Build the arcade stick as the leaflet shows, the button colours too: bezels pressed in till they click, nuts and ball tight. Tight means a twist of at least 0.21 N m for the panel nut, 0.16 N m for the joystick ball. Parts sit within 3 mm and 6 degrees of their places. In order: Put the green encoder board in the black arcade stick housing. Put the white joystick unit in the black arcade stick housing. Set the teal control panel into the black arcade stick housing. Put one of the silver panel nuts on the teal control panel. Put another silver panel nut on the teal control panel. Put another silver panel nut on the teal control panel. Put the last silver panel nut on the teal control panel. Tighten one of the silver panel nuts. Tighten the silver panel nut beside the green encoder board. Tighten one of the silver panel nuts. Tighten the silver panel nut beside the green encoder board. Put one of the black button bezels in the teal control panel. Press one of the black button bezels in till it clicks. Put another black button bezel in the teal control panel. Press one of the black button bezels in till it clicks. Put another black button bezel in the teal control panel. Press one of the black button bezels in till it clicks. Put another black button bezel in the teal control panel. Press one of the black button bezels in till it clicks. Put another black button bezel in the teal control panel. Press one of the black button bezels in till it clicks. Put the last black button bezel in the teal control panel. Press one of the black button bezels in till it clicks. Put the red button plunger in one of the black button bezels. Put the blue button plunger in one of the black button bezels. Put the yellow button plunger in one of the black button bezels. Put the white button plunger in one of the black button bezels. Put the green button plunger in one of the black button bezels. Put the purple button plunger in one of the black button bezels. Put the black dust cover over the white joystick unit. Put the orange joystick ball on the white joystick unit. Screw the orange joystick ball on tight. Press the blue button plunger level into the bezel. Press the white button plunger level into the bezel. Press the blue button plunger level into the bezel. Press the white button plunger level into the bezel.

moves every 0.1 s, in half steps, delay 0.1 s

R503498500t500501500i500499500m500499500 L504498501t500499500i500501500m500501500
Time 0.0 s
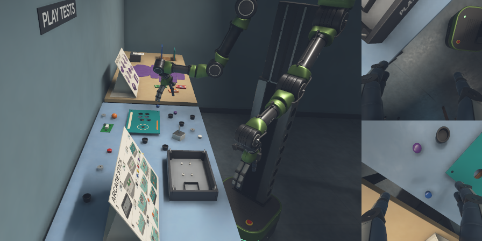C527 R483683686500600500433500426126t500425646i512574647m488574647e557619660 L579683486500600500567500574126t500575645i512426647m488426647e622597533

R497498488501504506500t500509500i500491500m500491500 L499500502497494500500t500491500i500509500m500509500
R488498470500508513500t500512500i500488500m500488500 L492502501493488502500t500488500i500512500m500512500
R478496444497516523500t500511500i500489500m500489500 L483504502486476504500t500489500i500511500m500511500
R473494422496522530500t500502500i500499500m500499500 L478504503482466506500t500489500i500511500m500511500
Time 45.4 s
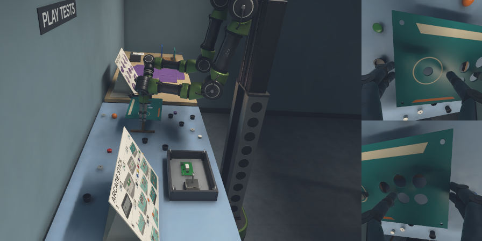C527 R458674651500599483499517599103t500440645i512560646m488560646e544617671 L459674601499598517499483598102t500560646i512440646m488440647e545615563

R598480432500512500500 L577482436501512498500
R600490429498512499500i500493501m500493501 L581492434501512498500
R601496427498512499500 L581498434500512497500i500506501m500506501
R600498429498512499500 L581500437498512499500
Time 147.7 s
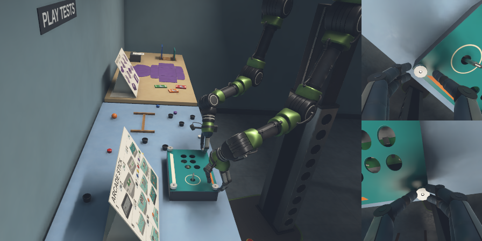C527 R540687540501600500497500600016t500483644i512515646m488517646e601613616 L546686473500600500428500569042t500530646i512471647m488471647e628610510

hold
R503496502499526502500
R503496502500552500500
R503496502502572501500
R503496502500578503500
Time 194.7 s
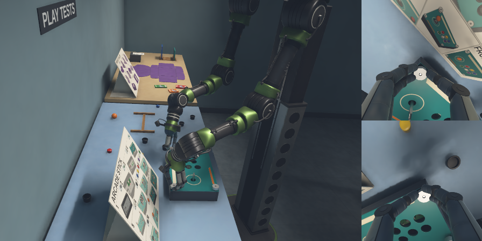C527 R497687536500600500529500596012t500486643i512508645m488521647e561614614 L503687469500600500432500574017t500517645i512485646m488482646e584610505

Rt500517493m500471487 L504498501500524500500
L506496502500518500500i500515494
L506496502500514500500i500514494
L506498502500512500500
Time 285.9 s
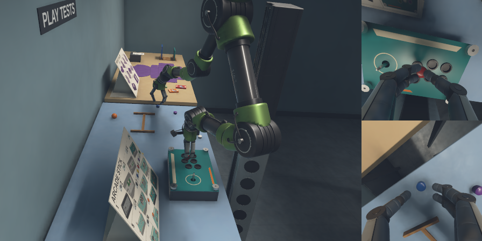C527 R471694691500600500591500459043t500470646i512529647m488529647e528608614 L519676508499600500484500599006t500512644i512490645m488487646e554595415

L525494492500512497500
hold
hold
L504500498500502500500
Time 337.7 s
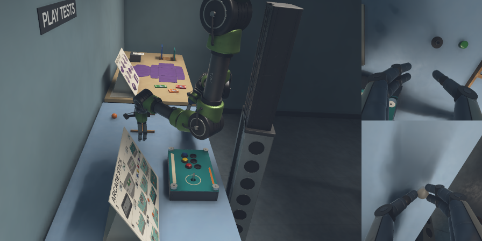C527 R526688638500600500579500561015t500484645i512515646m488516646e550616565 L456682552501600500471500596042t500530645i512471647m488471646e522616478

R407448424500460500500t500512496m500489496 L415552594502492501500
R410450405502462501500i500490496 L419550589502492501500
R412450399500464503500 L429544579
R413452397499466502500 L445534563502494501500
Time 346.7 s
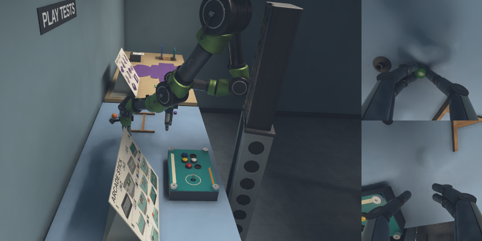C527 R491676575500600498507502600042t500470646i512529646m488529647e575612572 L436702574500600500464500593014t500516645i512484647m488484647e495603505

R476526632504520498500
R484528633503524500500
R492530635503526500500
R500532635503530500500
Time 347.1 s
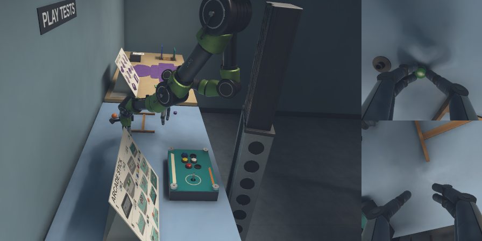C527 R486681599500600498519502598042t500470646i512529646m488529647e560616570 L436702575500600500464500593014t500516645i512484647m488484646e495603505

R505532635504532498500
R512532632504536498500
R518532632504538498500
R523530631504540498500
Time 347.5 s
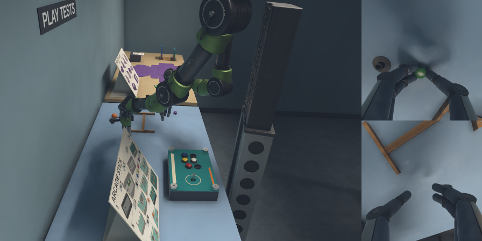C527 R486686621499600499537501593042t500470646i512529646m488529647e550617576 L436702575500600500464500593014t500516645i512484647m488484646e496603505

R530528629503540500500
R536526628501542498500
R540524629501544498500
R544522627501544498500
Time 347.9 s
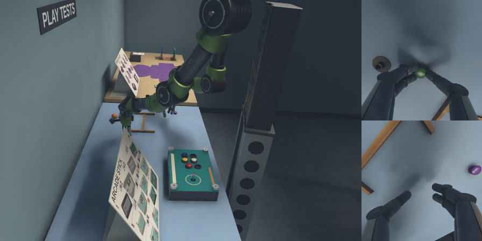C527 R490691640499600499554501584042t500470646i512529646m488529647e545617583 L436702575500600500464500593014t500516645i512484647m488484646e496603505

R545518623503544500500
R544514612503542500500
R537508591503534500500
R530504568501526498500
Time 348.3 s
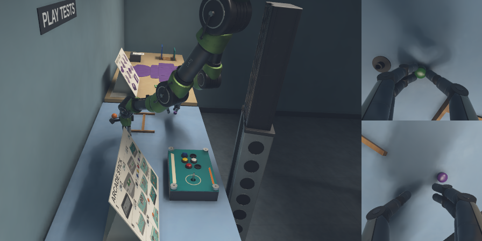C527 R498695663499600499575501566042t500470646i512529646m488529647e541615598 L436702575500600500464500593014t500516645i512484647m488484646e496603505

R520500539501516498500
hold
hold
R501498498
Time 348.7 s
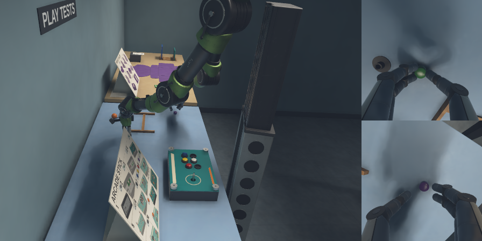C527 R501695670500600499581500559042t500470646i512529646m488529647e541614601 L436702575500600500464500593014t500516645i512484647m488484646e496603505

hold
hold
L502482497
L505466497
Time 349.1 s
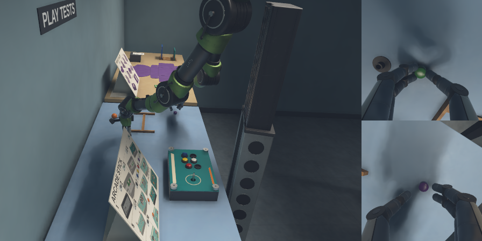C527 R501695670500600500581500559042t500470646i512529646m488529647e541614601 L436701575500600500464500593014t500516645i512484647m488484646e496603505

L524452483500504500500
L545444467500510500500
L570442448500514500500
L588440437500514500500
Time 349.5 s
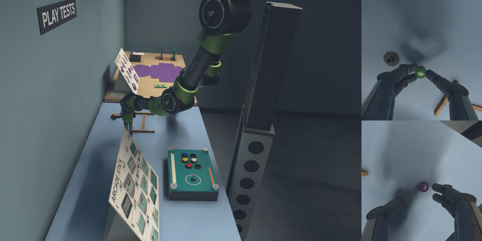C527 R501695670500600500581500559042t500470646i512529646m488529647e541614601 L440694572500600500467500594014t500515645i512484647m488484646e501607499

L600446429500514500500
L605452425500514500500
L607460424500514500500
L608464422498516499500
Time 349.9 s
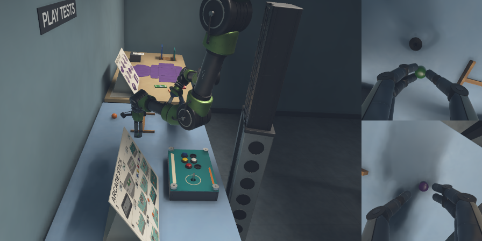C527 R501695670500600500581500559042t500470646i512529646m488529647e541614601 L458685560499600501475499597014t500515645i512484647m488484646e521616480

L610470424498516499500
L611474422498516499500
L611478422500514500500t500488496i500512495m500512496
L612480420500514500500
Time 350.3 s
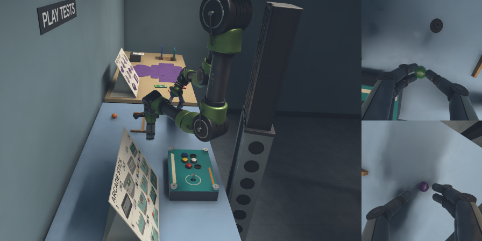C527 R501695670500600500581500559042t500470646i512529646m488529647e541614602 L475680548499600500484500599014t500516645i512484647m488484646e535617465

L611482422500514500500
L611486422500514497500
L609488421500514497500
L609490421500514497500
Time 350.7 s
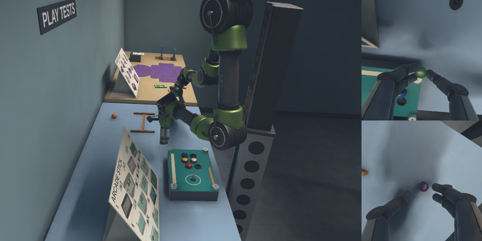C527 R501695670500600500581500559042t500470646i512529646m488529647e541614602 L493678535500600500492500600014t500516645i512485646m488485646e547613449

L609490421500514500500
L611492422500514500500
L612494420500514500500
L611496422500514500500
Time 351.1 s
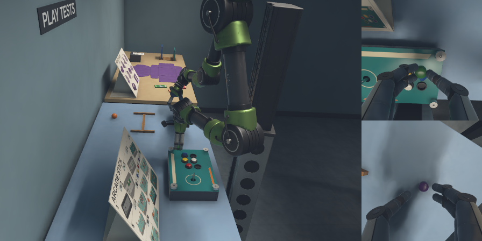C527 R501695670500600500581500559042t500470646i512529646m488529647e541614602 L511676523499600500499500600014t500516645i512485646m488485646e553605430

L604498424498514499500
L595498432500514497500
L576500446500516497500
L558500459501516498500
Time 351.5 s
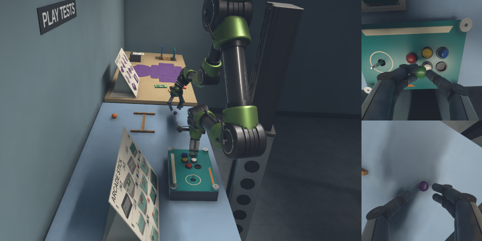C527 R501695670500600500581500559042t500470646i512529646m488529647e541614602 L527676511500600500508500600014t500516645i512485646m488485646e543597413

L540500473500514500500
L528500481500512500500
L517500488500510500500
hold
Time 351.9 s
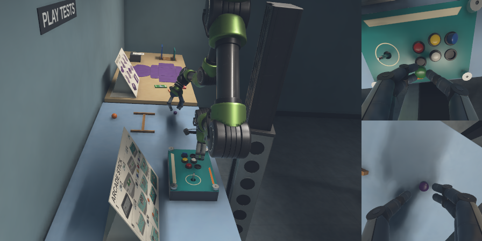C527 R501695670500600500581500559042t500470646i512529646m488529647e541614602 L532676507500600500515500599014t500516645i512485646m488485646e534594408

hold
hold
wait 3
L502500501
hold
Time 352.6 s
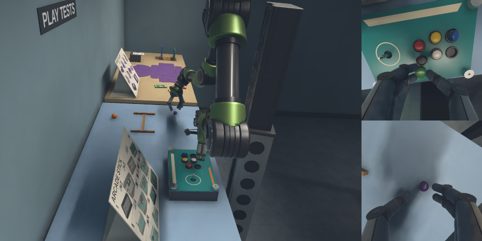C527 R501695670500600500581500559042t500470646i512529646m488529647e541614602 L532676507500600500516500599014t500516645i512485646m488485646e534594408

hold
L503500500
hold
hold
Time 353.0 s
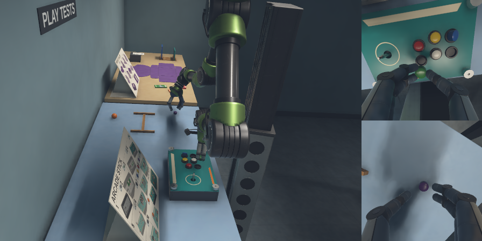C527 R501695670500600500581500559042t500470646i512529646m488529647e541614602 L532676507500600500516500599014t500516645i512485646m488485646e534594408

hold
hold
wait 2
L493518499
L487536500
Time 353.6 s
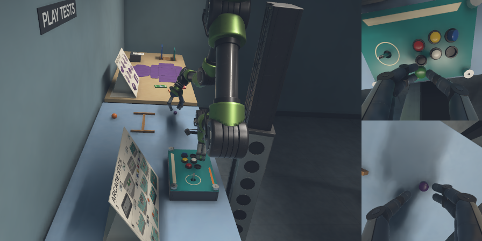C527 R501695670500600500581500559042t500470646i512529646m488529647e541614602 L532677507500600500516500599014t500516645i512485646m488485646e534594408

L487546500
L493544499
L497534500
L500526500
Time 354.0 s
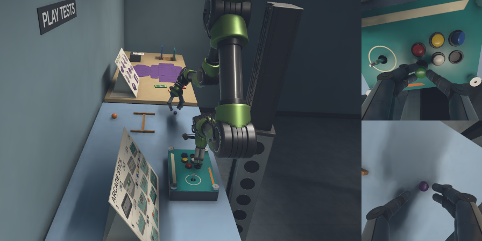C527 R501695670500600500581500559042t500470646i512529646m488529647e541614602 L530683508500600500516500599014t500516645i512485646m488485646e539595411

L500518500
L501514498
hold
L501504498
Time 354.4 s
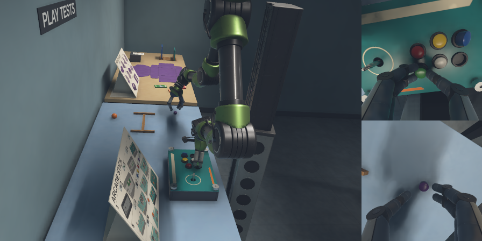C527 R501695670500600500581500559042t500470646i512529646m488529647e541614602 L530686508500600500516500599014t500516645i512485646m488485646e539596412

hold
hold
hold
Lt500493498i500506498m500505498
Lt500499500i500501500m500500501
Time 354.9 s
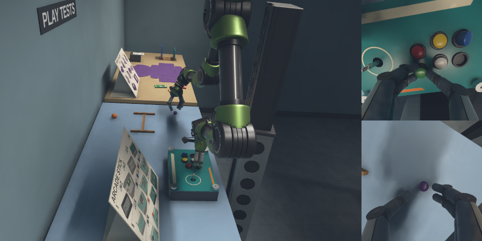C527 R501695670500600500581500559042t500470646i512529646m488529647e541614602 L530687508500600500516500599015t500516645i512485646m488485646e539596412

Lt500501500i500498500m500498500
Lt500503500i500497500m500497500
Lt500503500i500496500m500496500
Lt500504500i500496500m500496500
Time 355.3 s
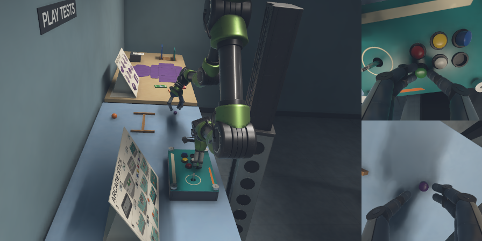C527 R501695670500600500581500559042t500470646i512529646m488529647e541614602 L530687508500600500516500599019t500519646i512483646m488483646e539596412

Li500496500m500496500
hold
hold
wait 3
R503514502t500505500i500496500m500495500 L500484500t500503500i500497500m500497500
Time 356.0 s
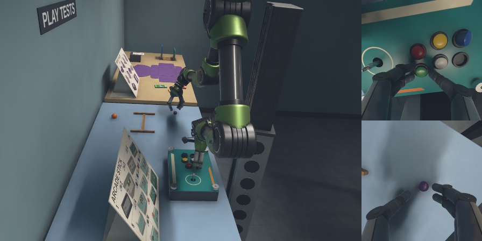C527 R501695670500600500581500559042t500470646i512529646m488529647e541614602 L530687507500600500516500599027t500522646i512479647m488479646e539596412

R503528505 L496470502
R503536505t500505500i500496500m500495500 L474466513i500498500
R502534504t500505500i500496500m500495500 L448472527m500499500
R502522501t500505500i500496500m500495500 L417480546
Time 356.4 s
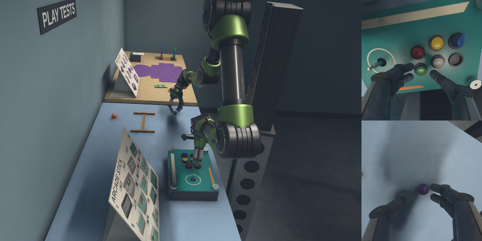C527 R501700670500600500581500559032t500476645i512525646m488524647e540613604 L527682509500600500516500599032t500525646i512476647m488476646e547597414

Rt500505500i500496500m500495500 L395484557
R501504498t500505500i500496500m500495500 L383488563
Rt500505500i500496500m500495500 L378490564500500500500
Rt500505500i500496500m500495500 L376494562
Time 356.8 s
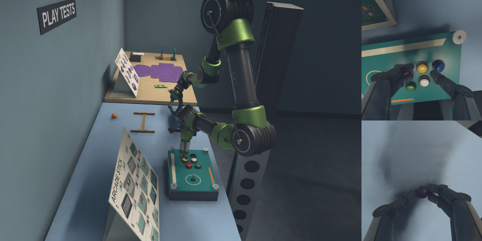C527 R502702671500600500581500559021t500481645i512520646m488518647e540613605 L510680519500600500516500599032t500525646i512476647m488476646e558606435

Rt500505500i500496500m500495500 L375498561
Rt500500499i500496500m500500499 L376504562
Rt500503499i500499500m500497499 L378506564
Rt500508496i500495498m500494497 L380510563
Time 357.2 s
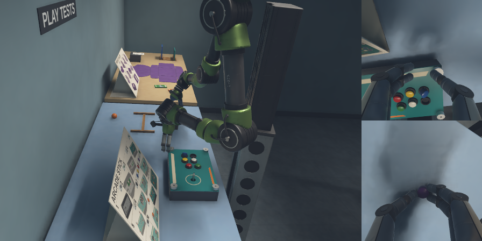C527 R501702671500600500581500559018t500483645i512518647m488517646e540613605 L489681530500600500516500599032t500525646i512476647m488476646e548614453

Rt500513495i500493497m500490497 L379512562
Rt500510496m500492497 L380518560
Rt500509497m500492498 L380522560
L383528560
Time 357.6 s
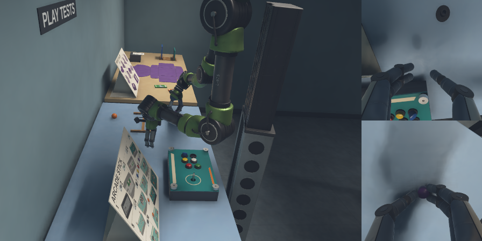C527 R501702671500600500581500559015t500485645i512518646m488516646e540613605 L469684540500600500516500599032t500525646i512476647m488476646e532617468

L385534561
L390542558
L396546553
L418546542
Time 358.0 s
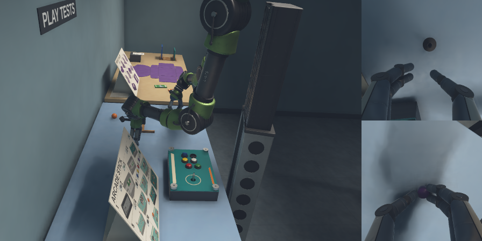C527 R501702671500600500581500559015t500485645i512518646m488516647e540613605 L453689549501600500516500599032t500525646i512476647m488476646e519616479

L439538531
L466526517
L484512508
hold
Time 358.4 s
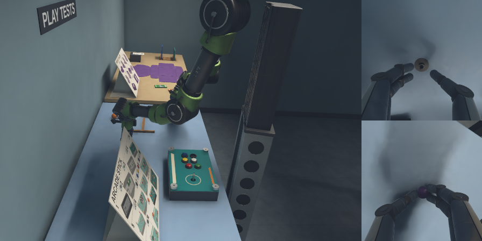C527 R501702671500600500581500559015t500485645i512518646m488516647e540613605 L443696554500600500516500599032t500525646i512476647m488476646e506611488

hold
hold
hold
R501482498
R499468494500498500500
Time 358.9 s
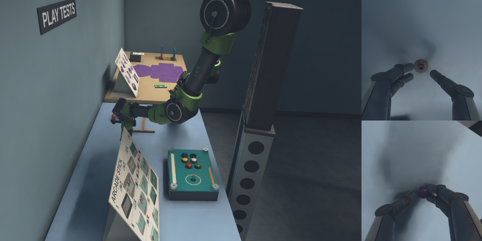C527 R501702671500600500581500559015t500485645i512518646m488516647e540613604 L442696555500600500516500599032t500525646i512476647m488476646e505611489

R495462471502488501500
R489466440502478501500
R482470407500466500500
R479470389500458500500
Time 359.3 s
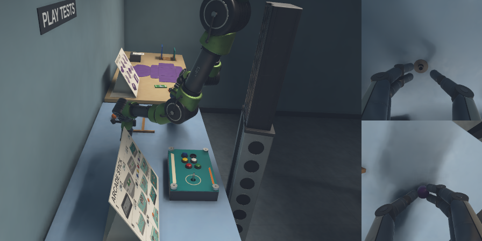C527 R500696665500600500576500564015t500485645i512518646m488516647e541615597 L442696555500600500516500599032t500525646i512476647m488476646e505611488

R476470379500454500500i500492498m500491497
R477468374500452500500t500511496i500491497m500490496
R477468374500452500500t500512496i500490497m500489496
R480466371498452499500
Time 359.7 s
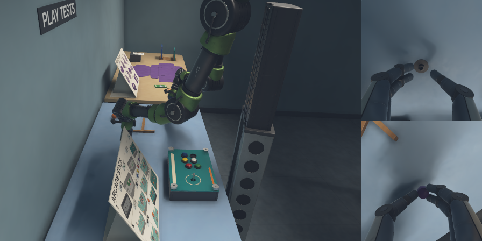C527 R496692646500600501558499582015t500485645i512517646m488516646e546617583 L442696555500600500516500599032t500525646i512476647m488476646e505611489

R481466370497452500500i500490496
R482466368497452500500
R485466365499454502500
R488464365499454502500
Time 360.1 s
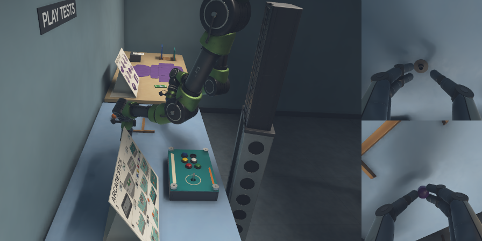C527 R492686625500600501534499594015t500485645i512517646m488515646e553617573 L442696555500600500516500599032t500525646i512476647m488476646e505611489

R492464363497458500500
R496464364497460500500
R503468364498464499500
R510470365500466500500
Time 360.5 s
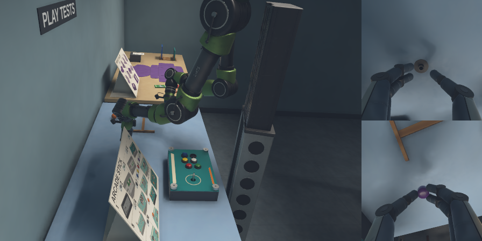C527 R491680603500600501510499599015t500485645i512517646m488515646e563615569 L442696555500600500516500599032t500525646i512476647m488476646e505611489

R519472364499472502500
R527474363497478500500
R536478365497484500500
R545482367
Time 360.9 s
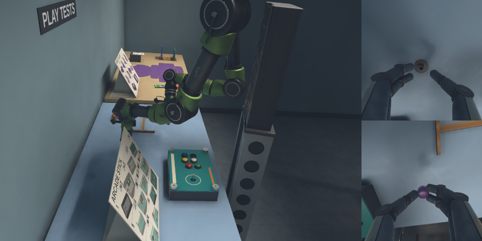C527 R494676581500600501494499600015t500485645i512517646m488515646e575612571 L442696555500600500516500599032t500525646i512476647m488476646e505611489

R554486372
R563490373497504500500
R570496380496510502500
R576500382496516502500
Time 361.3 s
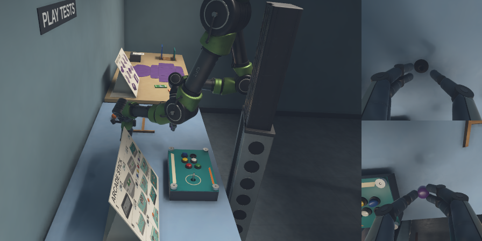C527 R502674561501600502492498600015t500485645i512517646m488515646e587608583 L442696554500600500516500599032t500525646i512476647m488476646e505611489

R579504389496518502500
R579506391497522500500
R577508400497524500500
R576510405497524500500
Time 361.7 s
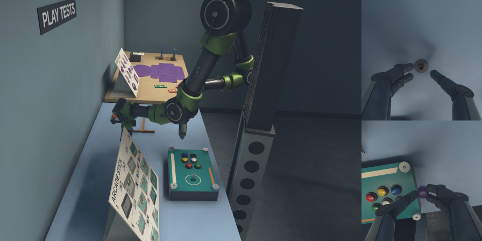C527 R514674543500600502502498600015t500485645i512517646m488515646e587604605 L442696555500600500516500599032t500525646i512476647m488476646e505611489

R566508417497520500500
R554508433496516502500
R539506452497512500500
R529504467497510500500t500509497i500493498m500492497 L502498497
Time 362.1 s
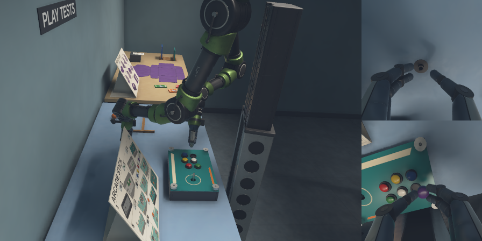C527 R524676531500600501512499599015t500485645i512517646m488515646e575604617 L442696555500600500516500599032t500525646i512476647m488476646e505611489

R519502479t500508497
hold
hold
hold
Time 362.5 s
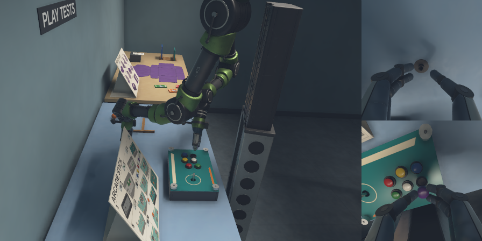C527 R527676527500600500516500599015t500484645i512517646m488515646e569605620 L442696554500600500516500599032t500525646i512476647m488476646e505611489

hold
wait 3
R496518499
R491538498
R490548500
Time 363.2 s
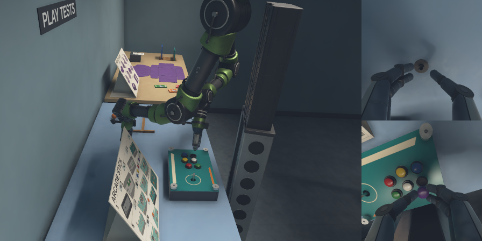C527 R527678527500600500516500599015t500484645i512517646m488515646e569605619 L442696554500600500516500599032t500525646i512476647m488476646e505611489

R496544499
R498534499
R501524498
R501518498
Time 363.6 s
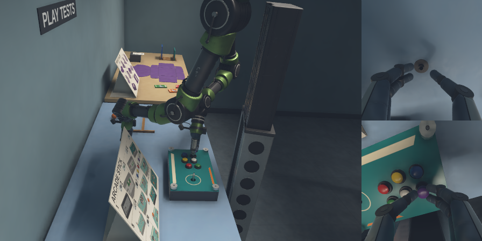C527 R526685527500600500516500599015t500484645i512517646m488515646e569606617 L442696554500600500516500599032t500525646i512476647m488476646e505611489

R501514498
hold
hold
Rt500510496i500492497m500491497
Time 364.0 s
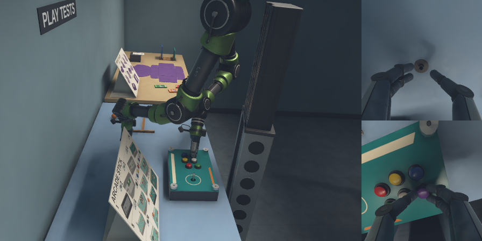C527 R526686527500600500516500599015t500484645i512517646m488515646e569606616 L442696554500600500516500599032t500525646i512476647m488476646e505611489

Rt500511496i500491497
Rt500512495i500490496m500490496
hold
R501500498
hold
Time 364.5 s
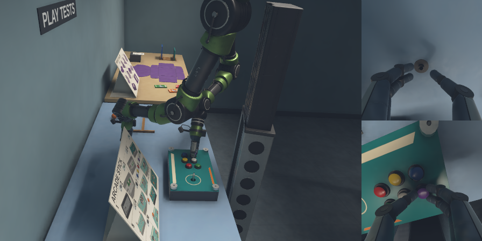C527 R526687527500600500516500599014t500485645i512517646m488515646e569606616 L442696554500600500516500599032t500525646i512476647m488476646e505611489

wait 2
Rt500507498i500494498m500494498
Rt500501500i500499500m500499500
Rt500499500i500501500m500501500
Rt500498500i500503500m500503500
Rt500497500i500504500m500504500
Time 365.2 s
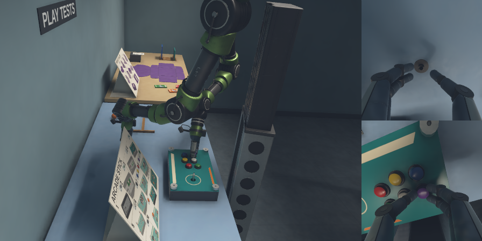C527 R526687527500600500516500599017t500483645i512518646m488516646e569606616 L442696554500600500516500599032t500525646i512476647m488476646e505611489

hold
Rm500503500
Ri500499500
Rt500498499m500502500
